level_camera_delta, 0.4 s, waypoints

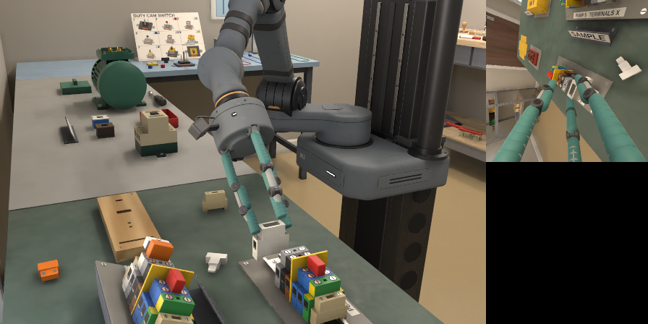R 48 338 671, 29 64 -71, -93 37 -4, 47. Base. Camera 437, 0 35 94, 100 -1 0

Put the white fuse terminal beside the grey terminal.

R524507486500500500487 B500500500
